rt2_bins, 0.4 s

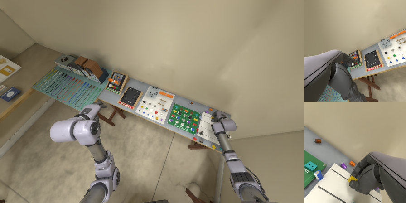R 425 -560 72, 4 -1 -100, 86 -50 4, 4, tips 15 37 124, 21 55 125, 5 56 125, -12 41 57, -27 39 53. L 427 265 373, 6 6 -100, -99 15 -5, 96, tips 15 12 123, 26 -105 124, 5 -106 125, -16 -106 122, -40 -102 103. Base. Head -6 64. Camera 221 -6 930, 43 -4 -90, -10 -100 0

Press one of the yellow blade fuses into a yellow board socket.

0 135 193 128 125 125 131 255 128 128 128 128 128 128 128 128 128 128 130 127 128 129 127 128 128 128 128 128 128 0 128 128 128 128 128 128 128 128 128 128 128 128 128 128 128 128 128 128 128 128
